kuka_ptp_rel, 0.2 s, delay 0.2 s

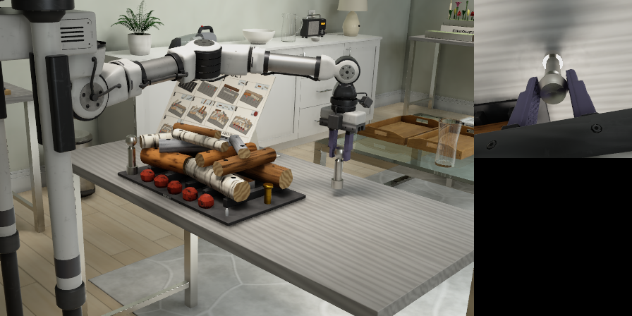R joints -7 98 99 58 79 86 -54, 861 -240 115, 0 0 -100, 9 -100 0, 33. Torso joints 593. Base. Camera -350 -1132 565, 65 70 -30, 73 -68 2

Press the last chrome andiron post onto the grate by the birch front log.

PTP_REL {A1 -4.06, A2 3.24, A3 -3.02, A4 7.90, A5 -2.36, A6 2.01, A7 0.93}
GRIP(0.0)
